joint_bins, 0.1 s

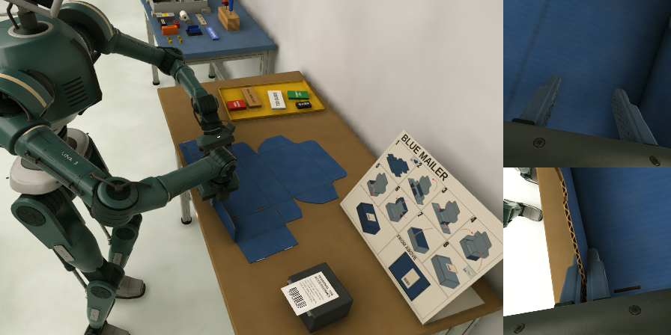R joints 67 28 -84 79 -95 76 -73, 483 -92 886, -13 23 -97, 86 51 0, 3. L joints 53 33 -73 98 -126 63 10, 490 57 896, 29 -35 -89, -78 -62 0, 59. Torso joints 477. Base. Camera 601 -931 1763, -1 75 -66, 100 6 4

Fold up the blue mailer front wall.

128 128 128 128 128 128 128 0 132 134 129 143 133 141 133 44 128 128 128 128
